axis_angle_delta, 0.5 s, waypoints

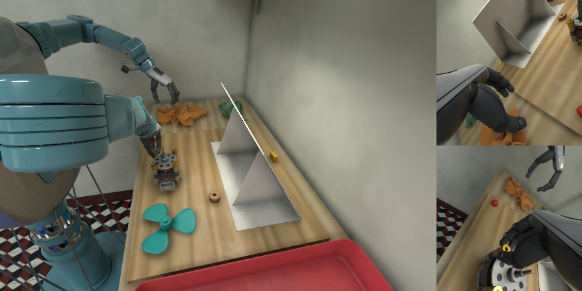R 386 35 114, 0 0 -100, 25 97 0, 9, tips 15 34 124, 24 57 125, 6 58 126. L 429 311 167, 0 0 -100, -92 39 0, 53, tips 15 -13 124, 24 -80 125, 6 -81 125. Base. Camera 482 -544 547, 16 79 -60, 98 -20 1

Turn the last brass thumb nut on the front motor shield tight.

right position: 0.0 -0.1 0.0; rotation: 0.00 0.00 -1.00 50.1; gripper: 0.0; thumb: 0.1 1.1 -0.3; index: -0.2 -0.6 -0.2; middle: -0.1 -0.7 -0.3
left position: 0.0 0.0 0.0; gripper: 5.3; thumb: 0.0 0.0 0.0; index: 0.0 0.0 0.0; middle: 0.0 0.1 0.0
base: 0.0 0.0 0.0
